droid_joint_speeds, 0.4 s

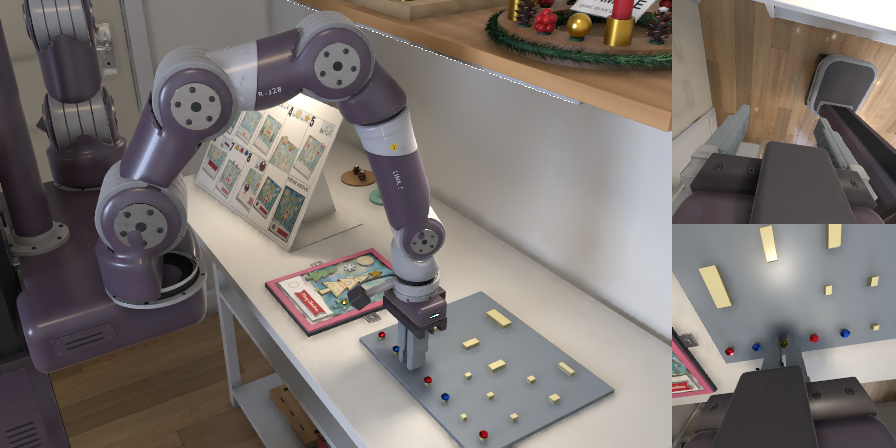R joints 19 30 36 96 1 17 -20, 396 -301 812, 0 0 -100, 0 -100 0, 10. L joints 79 6 34 121 0 19 -80, 110 447 901, 0 -1 -100, 0 -100 1, 94. Torso joints 692. Base. Camera -91 -960 1495, 42 77 -48, 87 -49 -3

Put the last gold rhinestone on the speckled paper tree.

[-0.38, -0.20, 0.02, 0.19, 0.00, 0.00, 0.38, 1.00, 0.00, 0.00, 0.00, 0.00, 0.00, 0.00, 0.00, 0.00, 0.000, 0.000, 0.000, 0.000]
